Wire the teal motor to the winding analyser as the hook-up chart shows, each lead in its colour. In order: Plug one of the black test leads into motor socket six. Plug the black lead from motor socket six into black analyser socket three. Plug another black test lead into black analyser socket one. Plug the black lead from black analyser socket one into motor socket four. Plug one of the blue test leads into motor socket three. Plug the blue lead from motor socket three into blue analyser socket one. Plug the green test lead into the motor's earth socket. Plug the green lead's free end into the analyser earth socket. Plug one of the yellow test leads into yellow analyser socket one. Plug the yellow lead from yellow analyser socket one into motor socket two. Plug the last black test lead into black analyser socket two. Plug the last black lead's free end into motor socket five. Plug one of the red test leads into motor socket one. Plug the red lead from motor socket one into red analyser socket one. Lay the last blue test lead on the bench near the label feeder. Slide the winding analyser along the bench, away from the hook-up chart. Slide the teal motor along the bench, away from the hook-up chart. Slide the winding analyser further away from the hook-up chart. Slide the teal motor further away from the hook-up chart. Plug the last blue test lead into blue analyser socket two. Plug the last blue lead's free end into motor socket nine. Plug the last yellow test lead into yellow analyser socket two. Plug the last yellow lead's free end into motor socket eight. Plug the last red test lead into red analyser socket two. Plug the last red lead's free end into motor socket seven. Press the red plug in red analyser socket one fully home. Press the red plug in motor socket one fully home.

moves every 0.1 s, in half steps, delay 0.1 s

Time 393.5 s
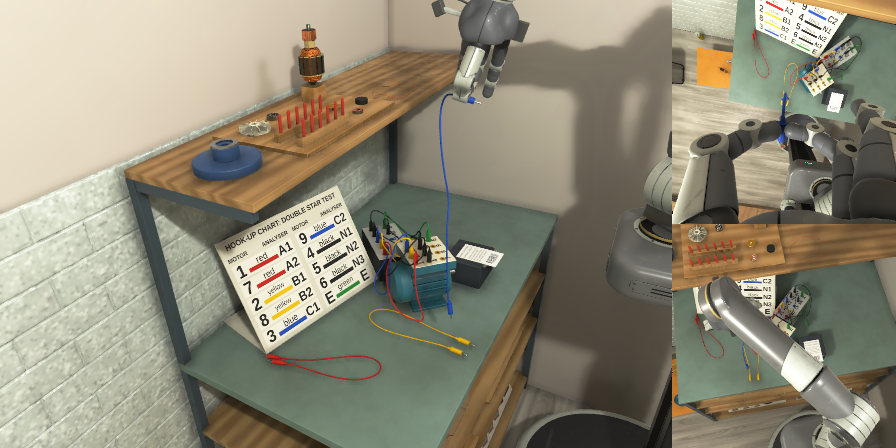C530 R556571490477597510542500591003t500484658i530595676m500511661r470595676e667532495

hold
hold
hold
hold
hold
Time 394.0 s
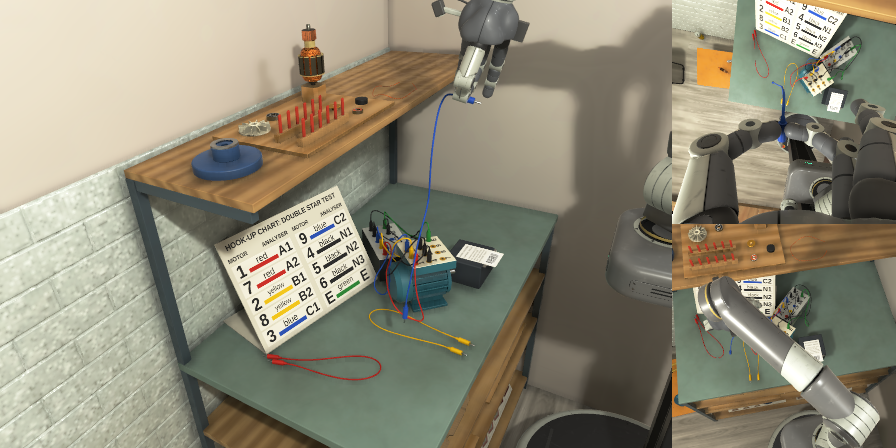C530 R556571490477597510542500591003t500484658i530595676m500511661r470595676e667532495

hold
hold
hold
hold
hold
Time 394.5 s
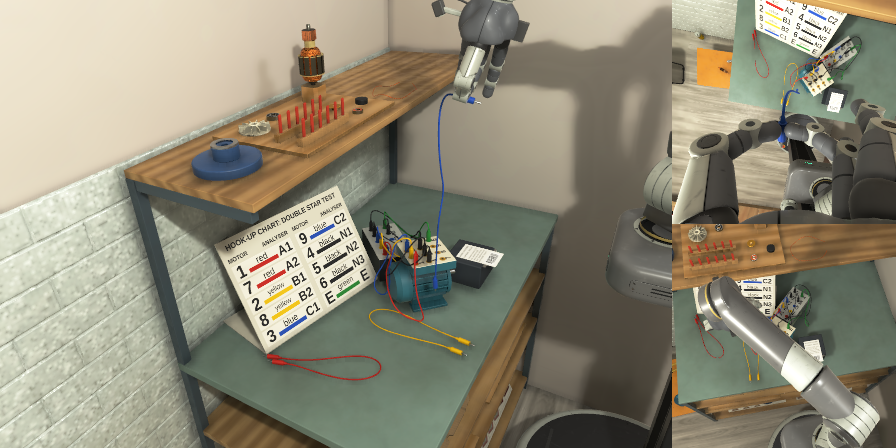C530 R556571490477597510542500591003t500484658i530595676m500511661r470595676e667532495

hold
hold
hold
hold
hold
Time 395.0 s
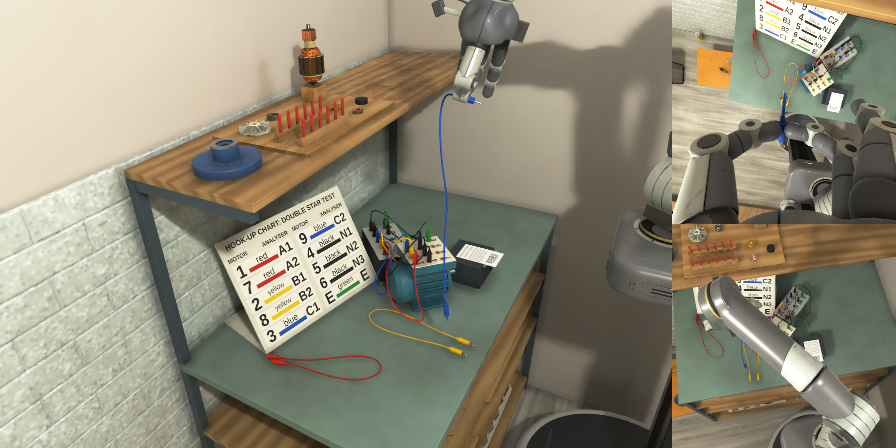C530 R556571490477597510542500591003t500484658i530595676m500511661r470595676e667532495

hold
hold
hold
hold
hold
